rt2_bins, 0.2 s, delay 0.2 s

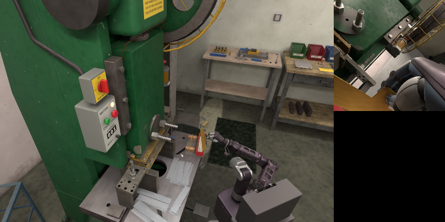R 523 -99 846, 65 69 -30, 17 26 95, 0, tips 5 38 101, 22 39 103, 6 44 106, -8 36 47, -18 35 43. Base. Camera -434 581 1866, 76 -30 -57, -37 -93 0

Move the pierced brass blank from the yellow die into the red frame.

0 127 128 118 121 118 134 255 129 128 128 128 125 126 128 128 128 128 128 128 128 128 128 128 128 128
